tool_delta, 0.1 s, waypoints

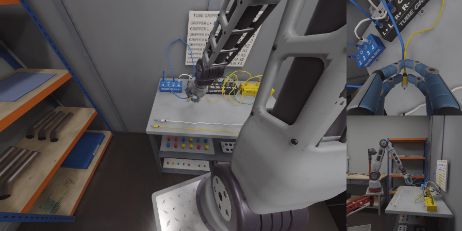R 111 399 520, -6 85 52, 69 41 -59, 0, tips 18 -2 146, 18 7 145, -18 12 145, -18 -10 145. Camera 500, 0 74 68, 100 0 0

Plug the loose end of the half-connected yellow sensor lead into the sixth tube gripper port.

R579507503520528479500t500528481i500461470m500461475r500538474
